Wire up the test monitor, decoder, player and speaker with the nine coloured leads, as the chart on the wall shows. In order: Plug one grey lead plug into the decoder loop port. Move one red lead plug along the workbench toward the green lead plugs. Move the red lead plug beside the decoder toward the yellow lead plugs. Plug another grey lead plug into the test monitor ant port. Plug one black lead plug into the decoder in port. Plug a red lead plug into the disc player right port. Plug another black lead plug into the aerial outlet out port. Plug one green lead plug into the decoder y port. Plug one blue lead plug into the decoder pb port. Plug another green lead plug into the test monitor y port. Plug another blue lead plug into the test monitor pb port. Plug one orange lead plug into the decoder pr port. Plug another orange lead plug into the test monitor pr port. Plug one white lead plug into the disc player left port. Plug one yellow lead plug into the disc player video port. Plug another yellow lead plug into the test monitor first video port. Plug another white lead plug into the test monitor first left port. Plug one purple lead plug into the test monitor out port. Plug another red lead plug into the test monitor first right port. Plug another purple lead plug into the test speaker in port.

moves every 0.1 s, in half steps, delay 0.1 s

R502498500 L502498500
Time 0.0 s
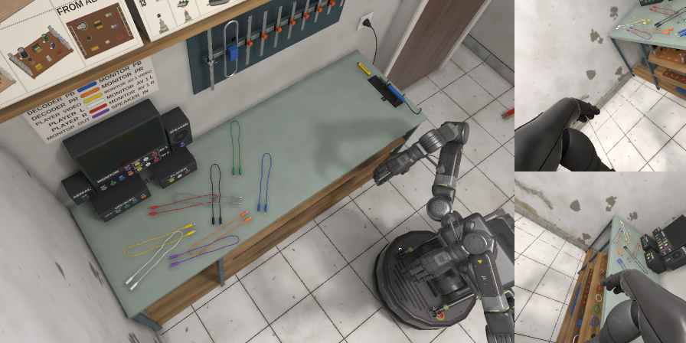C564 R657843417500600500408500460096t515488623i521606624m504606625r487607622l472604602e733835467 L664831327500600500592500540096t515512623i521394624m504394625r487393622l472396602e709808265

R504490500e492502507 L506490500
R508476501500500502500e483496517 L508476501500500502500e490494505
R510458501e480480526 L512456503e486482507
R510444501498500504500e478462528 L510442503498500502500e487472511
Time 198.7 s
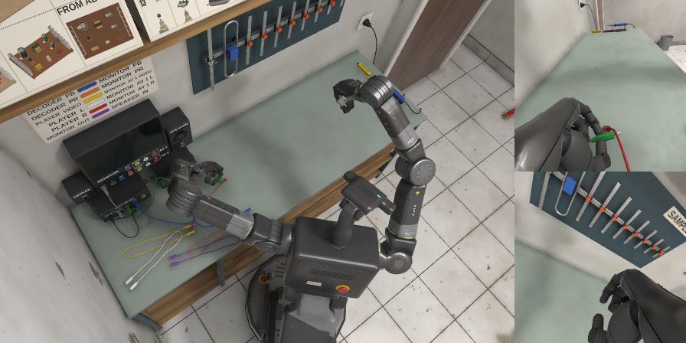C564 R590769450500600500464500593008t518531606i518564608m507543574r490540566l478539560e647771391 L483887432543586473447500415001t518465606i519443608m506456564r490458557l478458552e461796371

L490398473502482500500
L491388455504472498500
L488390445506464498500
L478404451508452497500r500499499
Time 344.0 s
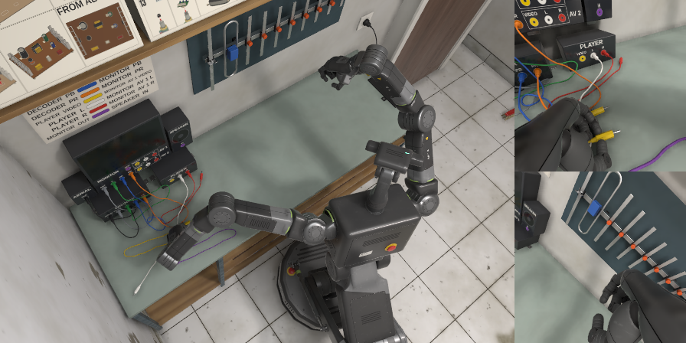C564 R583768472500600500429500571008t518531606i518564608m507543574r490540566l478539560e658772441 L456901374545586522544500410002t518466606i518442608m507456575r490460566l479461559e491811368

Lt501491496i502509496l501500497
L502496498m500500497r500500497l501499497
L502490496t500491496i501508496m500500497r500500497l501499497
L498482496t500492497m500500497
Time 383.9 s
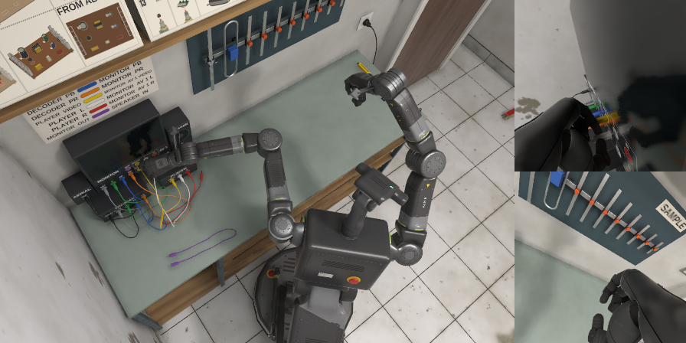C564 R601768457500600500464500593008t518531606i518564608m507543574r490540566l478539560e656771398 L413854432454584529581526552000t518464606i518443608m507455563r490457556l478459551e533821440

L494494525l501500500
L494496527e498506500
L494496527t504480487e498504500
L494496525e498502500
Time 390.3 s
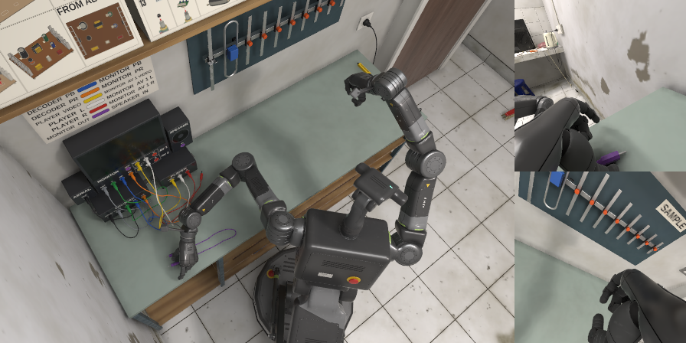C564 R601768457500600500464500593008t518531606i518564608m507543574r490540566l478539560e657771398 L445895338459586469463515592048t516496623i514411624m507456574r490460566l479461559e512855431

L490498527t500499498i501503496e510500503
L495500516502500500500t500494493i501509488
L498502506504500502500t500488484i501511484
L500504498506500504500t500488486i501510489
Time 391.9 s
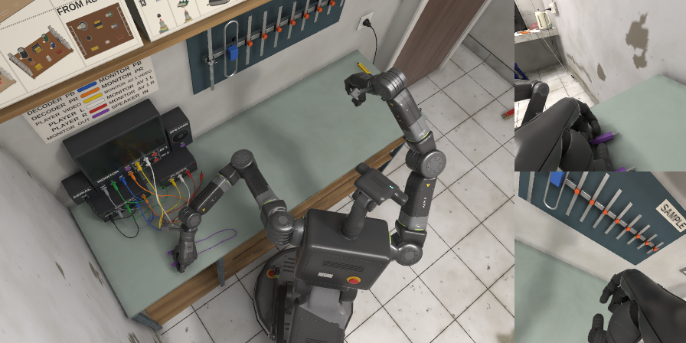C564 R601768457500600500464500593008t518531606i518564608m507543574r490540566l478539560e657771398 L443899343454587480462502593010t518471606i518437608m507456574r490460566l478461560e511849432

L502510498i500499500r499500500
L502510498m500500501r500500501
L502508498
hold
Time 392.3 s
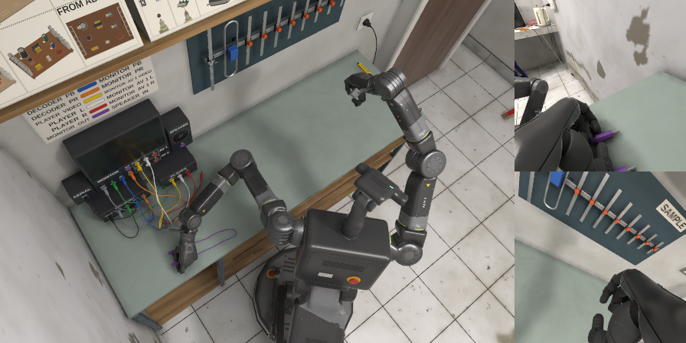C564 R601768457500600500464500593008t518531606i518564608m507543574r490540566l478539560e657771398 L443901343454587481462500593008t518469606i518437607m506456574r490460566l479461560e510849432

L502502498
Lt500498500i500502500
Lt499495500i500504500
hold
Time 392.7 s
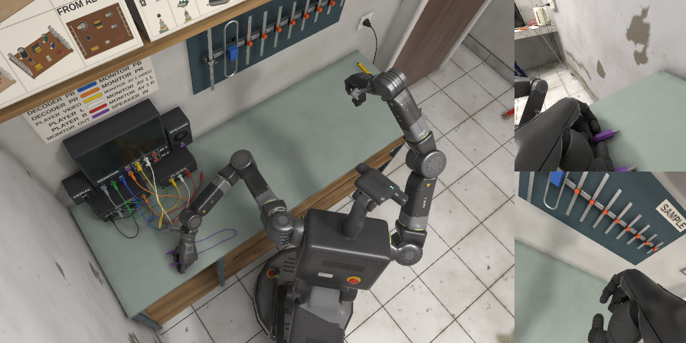C564 R601768457500600500464500593008t518531606i518564608m507543574r490540566l478539560e657771398 L443901343454587481463500593008t518469606i518437607m506456575r490460566l479461560e510850432

Li500504501
Li500504501
Lt500503500i500501500
L500502500t500499499i500503498m500500498r500500499l500500499
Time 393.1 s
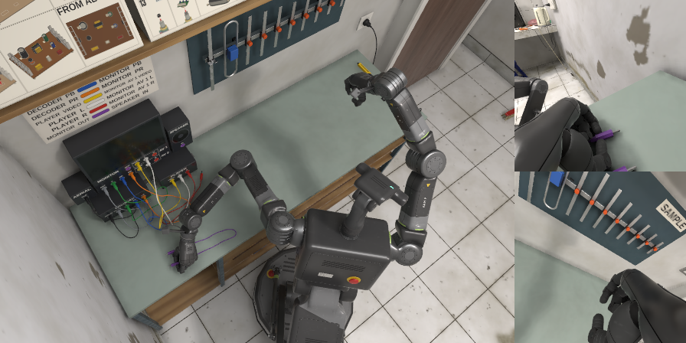C564 R601768457500600500464500593008t518531606i518564608m507543574r490540566l478539560e657771398 L443901342454587481462500593001t518465606i518441608m506456575r490460566l479461560e510850431

Lt500495497i501506496m500500497r500500497l500500497
Lt501491496i502508496m500500497
L502496500m500500497r500500497l501500497
L506488500i501508497m500500497r500500497l501499497
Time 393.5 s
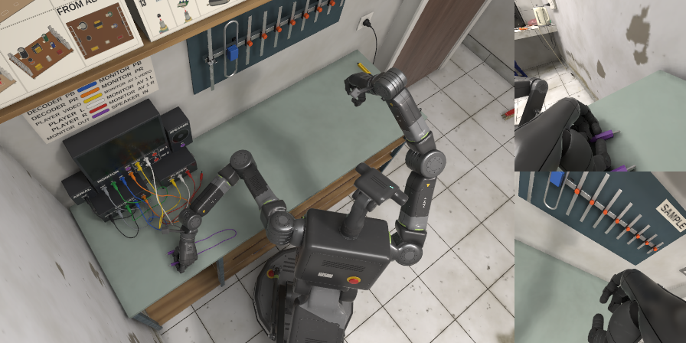C564 R601768457500600500464500593008t518531606i518564608m507543574r490540566l478539560e657771398 L443902343454587481462500593000t518465605i519443606m507456572r490460564l479461558e510850431

L508478499t500494497i500507497m500500497r500500497
L510468501t500497499i500504499m500500497r500500497l500500498
L512460503i501503499m500500497r500500497l500500498e507476510
L512456503t500497499m500500497l500500498e509474509
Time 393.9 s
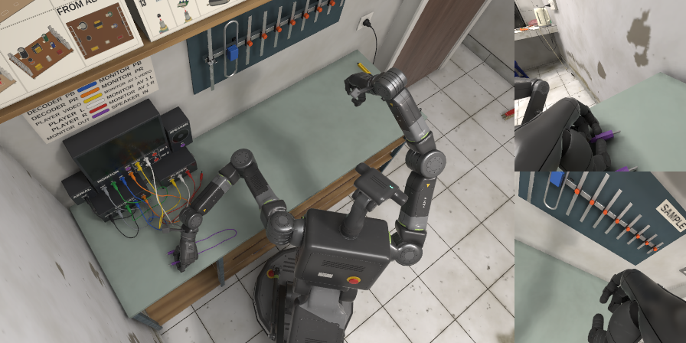C564 R601768457500600500464500593008t518531606i518564608m507543574r490540566l478539560e657771398 L444898343454587481462500593000t518465605i519443607m507456568r491460560l479460555e511848432

L512462501m500500497r499499498l500499498
L508470501i500503498m500499498
L506482500
Lt500496498i500504498r500498499l500499499
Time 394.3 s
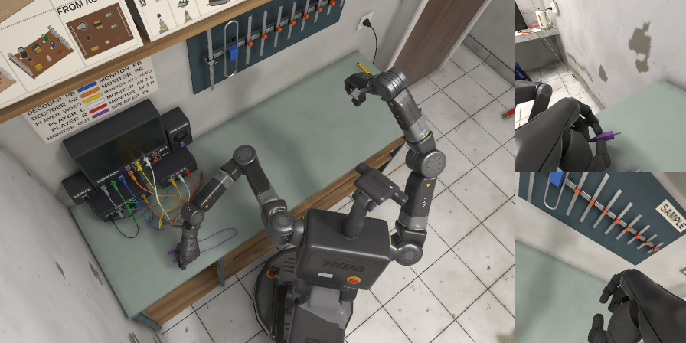C564 R601768457500600500464500593008t518531606i518564608m507543574r490540566l478539560e657771398 L446891344454587481462500593001t518465606i519443608m507456564r490459558l479460552e513844434

hold
hold
hold
L504478502
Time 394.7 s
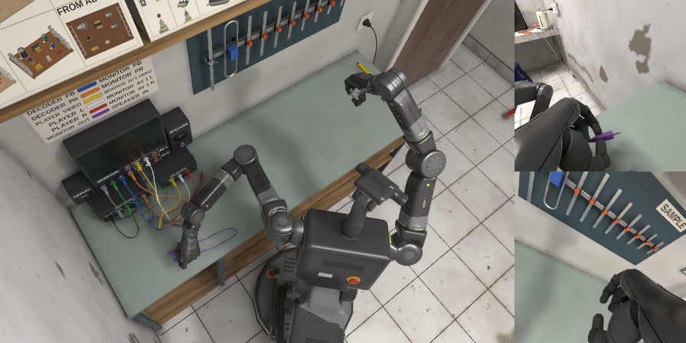C564 R601768457500600500464500593008t518531606i518564608m507543574r490540566l478539560e657771398 L446891344454587481462500593001t517465606i518443608m507455564r490458557l478459551e513844434

L505454510502504502500
L500426524504516502500
L493410539506526502500
L478404556506538502500e529428514
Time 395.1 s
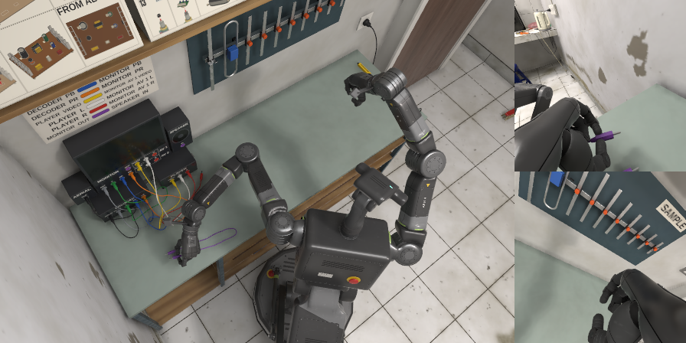C564 R601768457500600500464500593008t518531606i518564608m507543574r490540566l478539560e657771398 L447883346453587484466499594001t517465606i518443608m507455564r490458557l478459551e515840435

L465408567508546501500t501495499i501505498m500500499
L451416574510554501500t501494498i501506497
L446422578512558501500t501495499i501505498r500499499
L440428583512560501500t501494497i501505497
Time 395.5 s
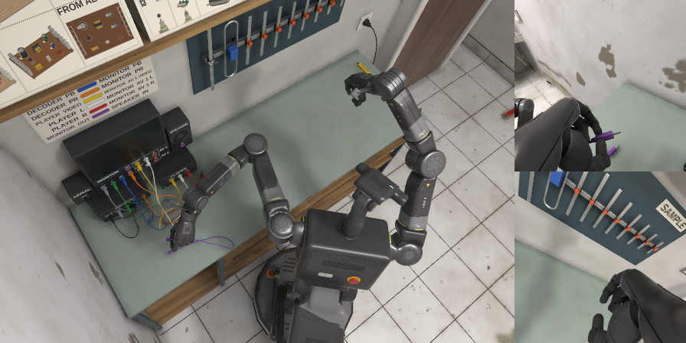C564 R601768457500600500464500593008t518531606i518564608m507543574r490540566l478539560e656771398 L440866359451587503494494600000t517465606i519443608m507455563r490458557l478459551e520825437

L440434583512560501500i501506497
L438442585512560499500t501493496i501507496e490420477
L436448589512560497500t501492496i502508496e482422471
L435456591510558495500t501491495i502509495e476434468
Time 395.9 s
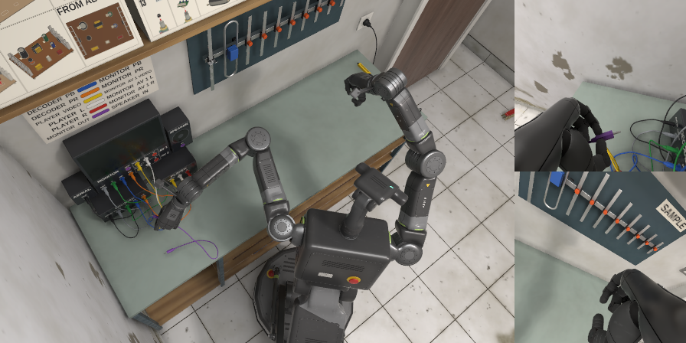C564 R601768457500600500464500593008t518531606i518564608m507543574r490540566l478539560e656771398 L427852380459586532538485591000t518464606i518443608m507455563r490457556l478459551e519805433

L431464593510556495500
L433478593510550495500
L435490591508546495500
L446502578506536496500
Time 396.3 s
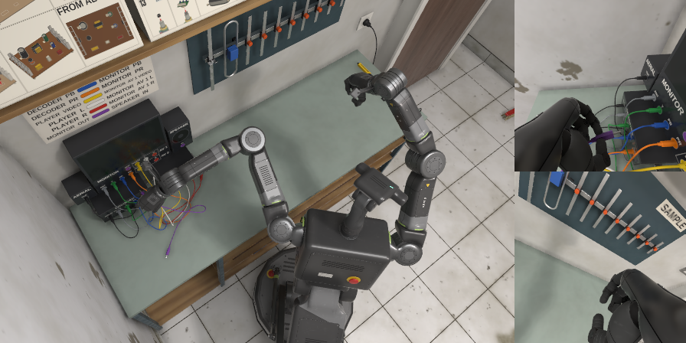C564 R601768457500600500464500593008t518531606i518564608m507543574r490540566l478539560e656771398 L414846399477585548567478570000t518464606i519443608m507455563r490457556l478459551e512797426

L455512564504526498500
L464520551504516498500
L469528544504510500500t501492496i501508495e473514492
L475528538502506500500t501493497i501507496
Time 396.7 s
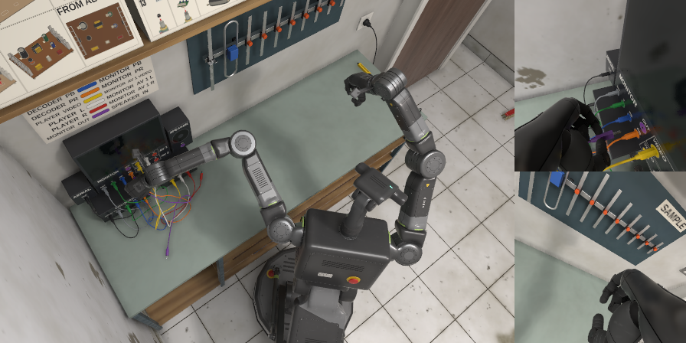C564 R601768457500600500464500593008t518531606i518564608m507543574r490540566l478539560e657771398 L406849410487584553577475558000t518464606i519443608m507455563r490457556l478459551e506798424

L480526530t500496499i500504498m500500499
L487516517t500496498
Lm500500501
Lm500500501
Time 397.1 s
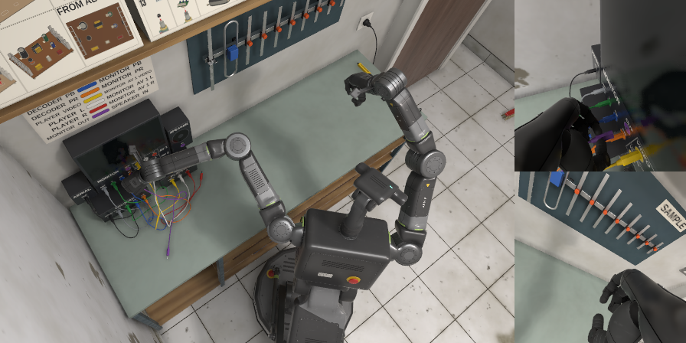C564 R601768457500600500464500593008t518531606i518564608m507543574r490540566l478539560e657771398 L402854417489584554579474556000t518465606i518443608m507455562r490457556l478459551e503801424

hold
hold
hold
hold
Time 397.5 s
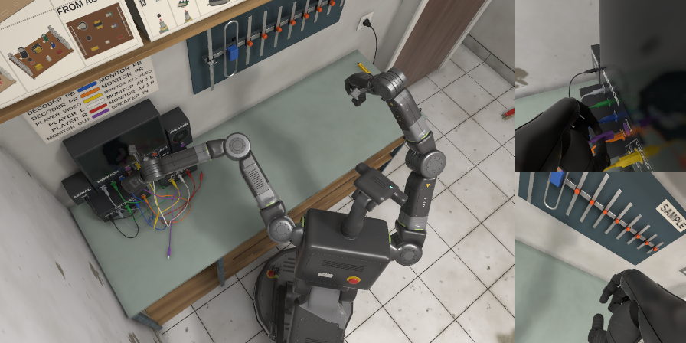C564 R601768457500600500464500593008t518531606i518564608m507543574r490540566l478539560e657771398 L402854417489584554579474556000t517465606i518443608m507455563r490457556l478459551e503801424

hold
L500498502500496500500
L498500506498492498500
L497500508498492498500
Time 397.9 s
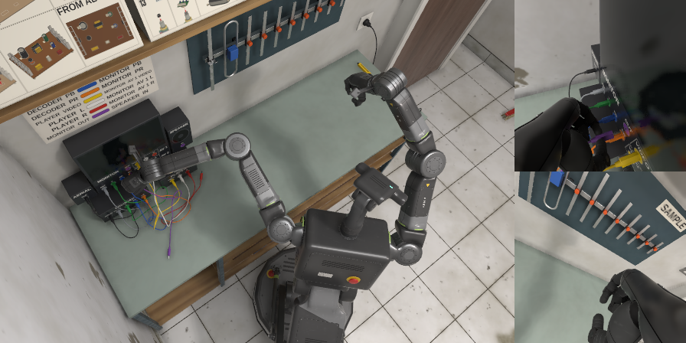C564 R601768457500600500464500593008t518531606i518564608m507543574r490540566l478539560e657771398 L402854417489584554578474557000t517465606i518443608m507455563r490457556l478459551e503802424

L497500508498492498500
L496498506
L496496506
L496496504502500500500
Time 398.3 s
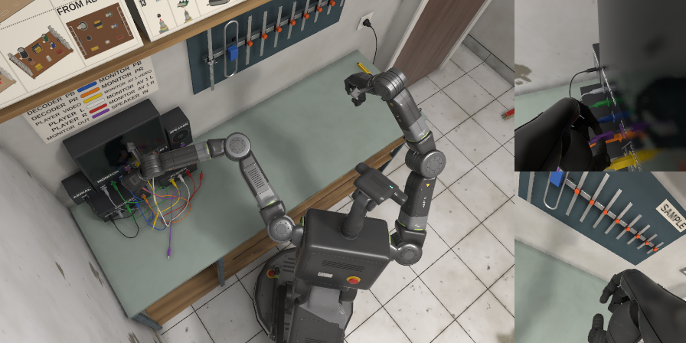C564 R601768457500600500464500593008t518531606i518564608m507543574r490540566l478539560e657771398 L401855419487585552575474561000t517465606i518443608m507455563r490457556l478459551e503804425

L496496504
hold
hold
Lt501495498i501505497
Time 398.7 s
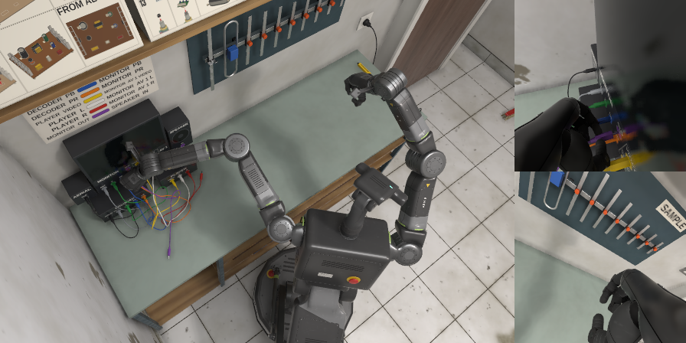C564 R601768457500600500464500593008t518531606i518564608m507543574r490540566l478539560e657771398 L400855420487584552575474561000t517465606i518443608m507455563r490457556l478459551e502805425

Lt501494497i501506496
Lt501493497i501507496
L500496502t502488494i502511493r500501501
L496496504502500502500t503482489i504517489l500500501
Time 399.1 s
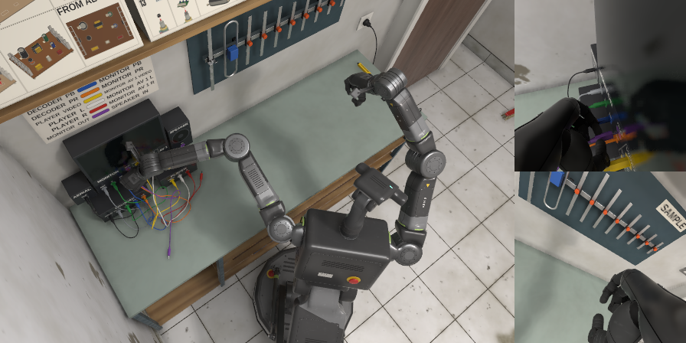C564 R601768457500600500464500593008t518531606i518564608m507543574r490540566l478539560e657771398 L400855420487584552575474561000t517464606i518443607m507455563r490457556l478459551e502805425

L495496510t503480487i504519487
L493496517t504479487r500499499l500499500
L493496521l500500499
L494494523i504520486m500500499
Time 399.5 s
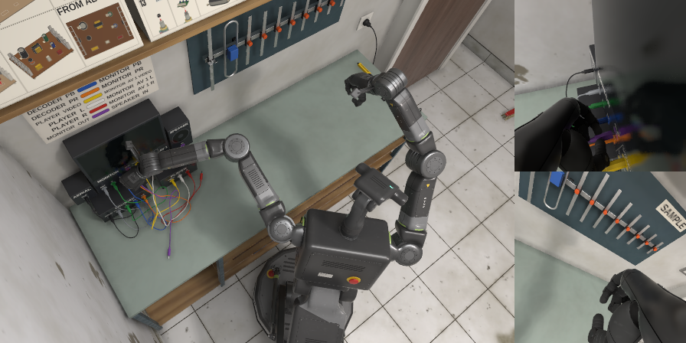C564 R601768457500600500464500593008t518531606i518564608m507543574r490540566l478539560e657771398 L399855421486584553575474561000t516464606i519443608m507455563r490457557l478458552e502805425

L494494525t505480488
L494496527
L496496522
hold
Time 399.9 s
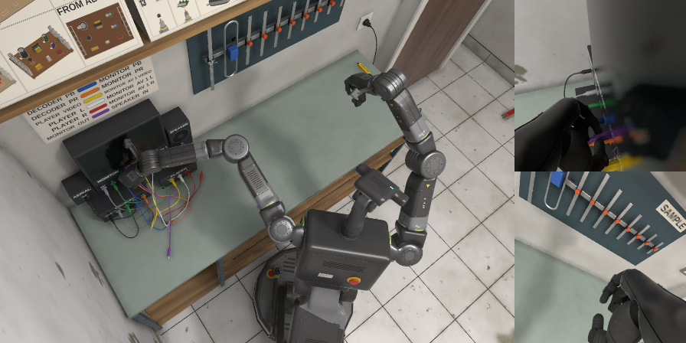C564 R601768456500600500464500593008t518531606i518564608m507543574r490540566l478539560e656771398 L398854423486584553574474562000t515463605i519442608m507455563r490457556l478458551e501807425

hold
hold
L501496508
L502496498500500500500
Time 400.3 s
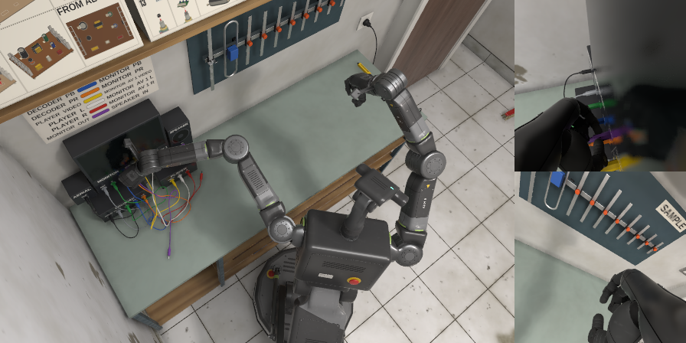C564 R601768456500600500464500593008t518531606i518564608m507543574r490540566l478539560e656771398 L398854423486584553574474562000t514463605i518442608m507455562r490457556l478458551e501807425

L504496496
Lt504485492i503516490
L504496500t501495497i501506497
Lt499501500i500499500
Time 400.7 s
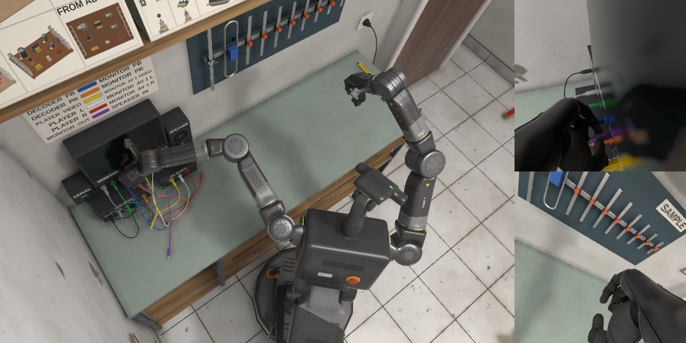C564 R601768457500600500464500593008t518531606i518564608m507543574r490540566l478539560e656771398 L398854423486584553574474562000t515463605i519442609m507455562r490457556l478458551e502806425

Lt499502500
Lt500502500i500498500
Lt500503500i500498500
Lt500506502i499494500m500500502r500501501l500501501
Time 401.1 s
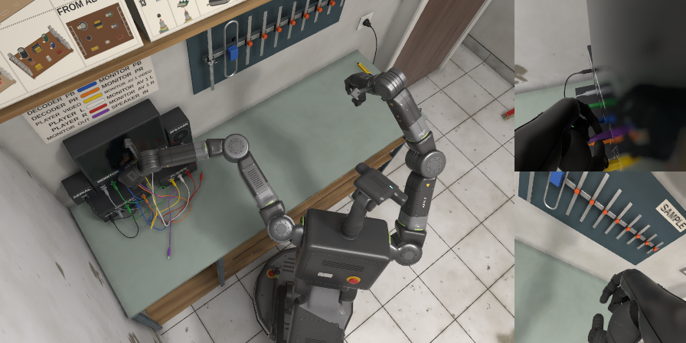C564 R601768457500600500464500593008t518531606i518564608m507543574r490540566l478539560e657771398 L398854423486584553574474562002t515465605i519440609m507455562r490457556l478458551e502806425

Lt501505501i498493499m500501506r500500503
Lt502504500i499495499m500502507r500502506l501502505
L502496496t502502500i500499500m500501507r500501503l501501504
Li500501500m500500506r500503504
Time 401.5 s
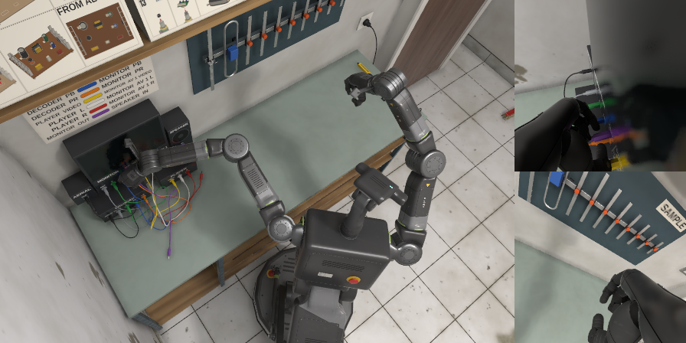C564 R601768457500600500464500593008t518531606i518564608m507543574r490540566l478539560e657771398 L398854423486584553574474562011t516471606i517433608m507457569r490458560l478460554e502806425

Lr500502504l500500502
hold
Ll500500502
Lt501500500r500499501
Lr500499501l501500502
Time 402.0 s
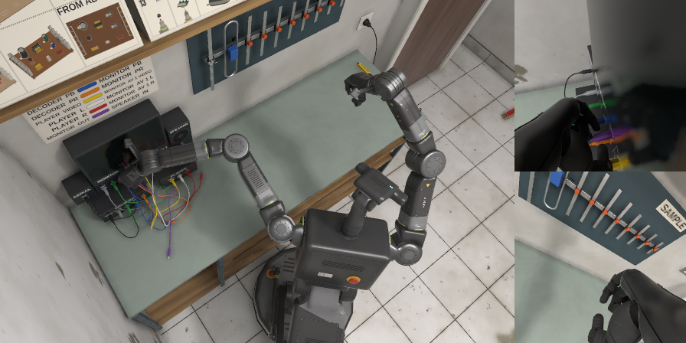C564 R601768457500600500464500593008t518531606i518564608m507543574r490540566l478539560e657771398 L398854423486584553574474562011t517471607i517434608m507457574r490461565l478461557e502806425

L502488494e498490494
L501472488
L506458475l500500501
L517454459
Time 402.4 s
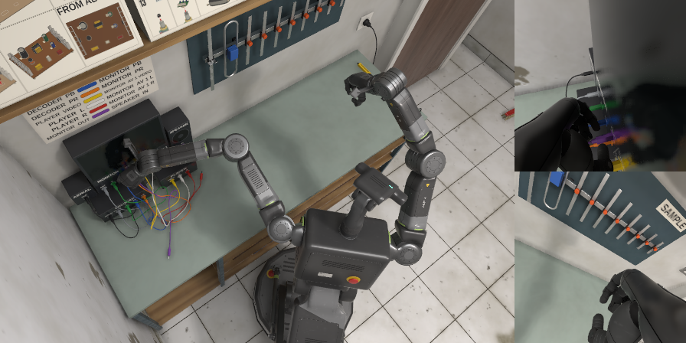C564 R601768457500600500464500593008t518531606i518564608m507543574r490540566l478539560e657771398 L398851422486584553574474562011t518472607i517434608m507457574r490460566l479461559e502804424

L535458437
L556458414500502500500
L575470398t500498499i500502499e536448493
L590486391498504502500t500495498i501505498m500500499r500500499l500500499e540448493
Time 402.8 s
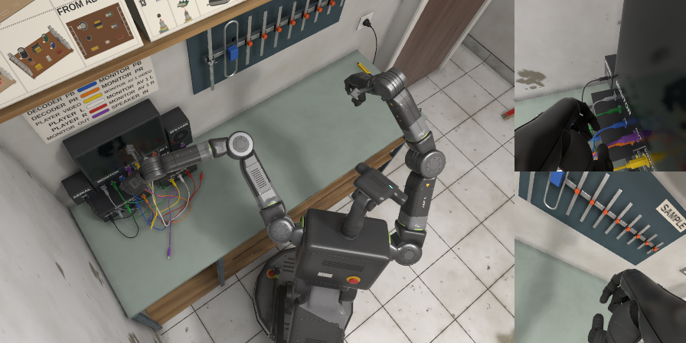C564 R601768457500600500464500593008t518531606i518564608m507543574r490540566l478539560e657771398 L406843409486584553575474561011t518472607i517434608m507457574r490460566l479461559e505798423

L596504395498506502500t500498499i500502499m499500500r499500500l500501500e538454493
L595514401496506504500t500496499i500504499m500500499r500500499l500500499e531462492
L584518414496506502500t500501501i500500501m500500501r500500501l500500501
L565516433i500499501
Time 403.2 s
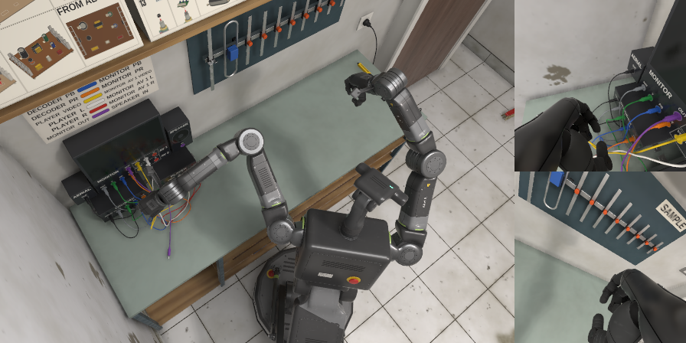C564 R601768457500600500464500593008t518531606i518564608m507543574r490540566l478539560e657771398 L425845387486584552577477559005t518467605i518439607m506457573r490460565l478461559e514787421

L543510457498504500500
L522504478
hold
hold
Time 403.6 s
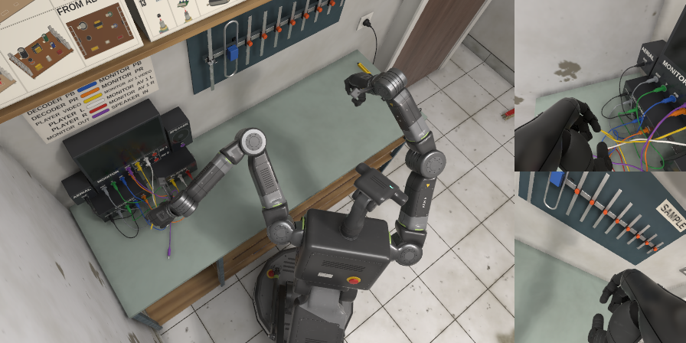C564 R601768457500600500464500593008t518531606i518564608m507543574r490540566l478539560e657771398 L431847382486585551578478558008t518469606i518437608m506457574r490460566l478461560e514785420

hold
B501499500
B506493502
B516483504
L506494500 B527471506
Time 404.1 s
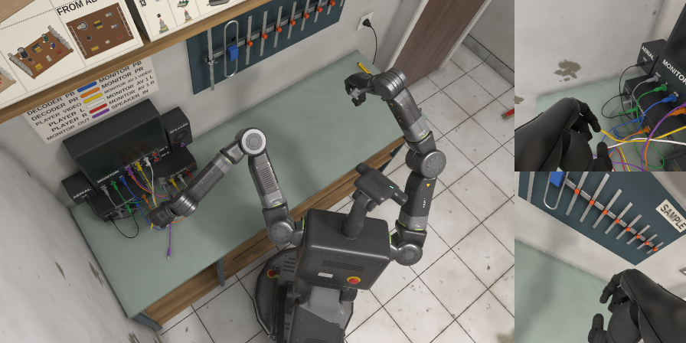C564 R601768457500600500464500593008t518531606i518564608m507543574r490540566l478539560e658771399 L431847382487585551578477558008t518469606i518437608m506457574r490460566l478461560e515785421

B534463508
B537459509
B534463508
B529469506
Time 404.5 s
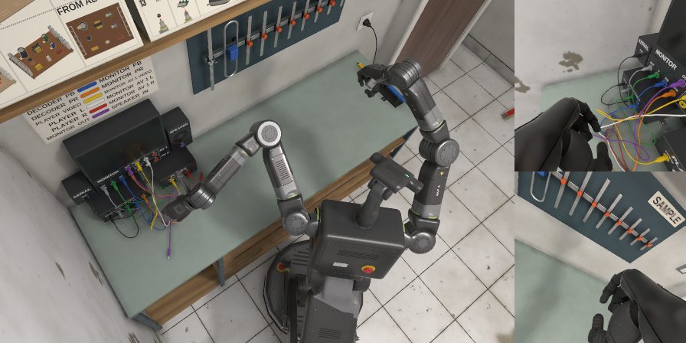C564 R616769469500600500462500593008t518531606i518564608m507543574r490540566l478539560e673771411 L447846389485585551577478560008t518469606i518437608m506457574r490460566l478461560e529785430

B518481504
hold
hold
hold
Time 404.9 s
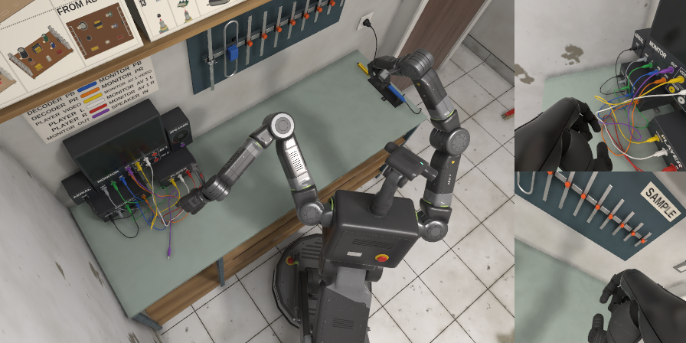C564 R624769476500600500461500592008t518531606i518564608m507543574r490540566l478539560e681771418 L457846394484585551576478561008t518469606i518437608m506457574r490460566l478461560e537785435

hold
hold
hold
hold
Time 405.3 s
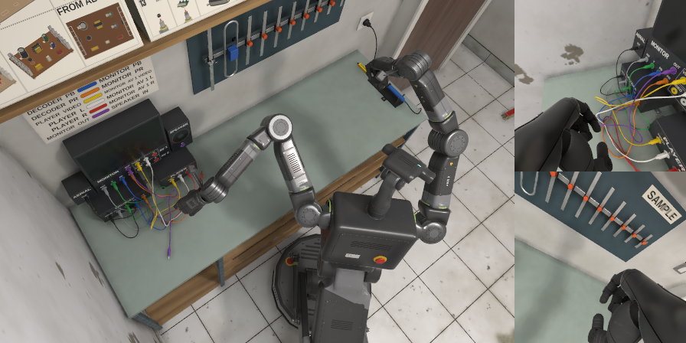C564 R622768475500600500461500592008t518531606i518564608m507543574r490540566l478539560e681771418 L455847394485585551576477561008t518469606i518437608m506457574r490460566l478461560e537785436

hold
hold
hold
hold
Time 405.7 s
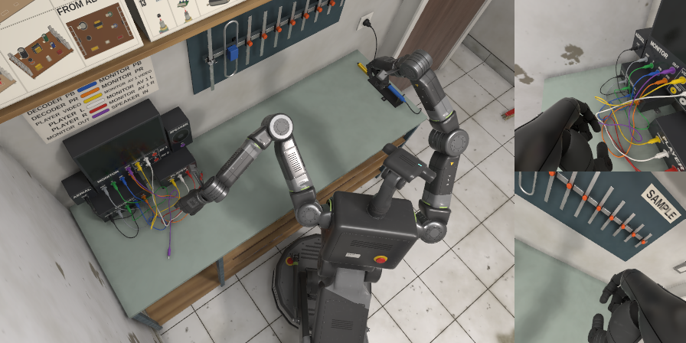C564 R623768475500600500461500592008t518531606i518564608m507543574r490540566l478539560e681771418 L456847394485585551576477561008t518469606i518437608m506457574r490460566l478461560e537785436

R504498498 L507510514498504502500
L510524529496508504500
L516544551495512508500
L519558569495516510500
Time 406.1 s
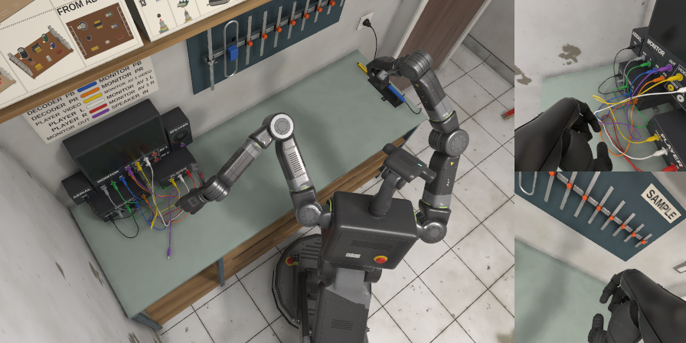C564 R623768475500600500461500592008t518531606i518564608m507543574r490540566l478539560e681771418 L456849396485585550578479559008t518469606i518437608m506457574r490460566l478461560e539786437

L522572583493520513500
L525580588493520513500
L525584588493520513500
L524584584495520512500
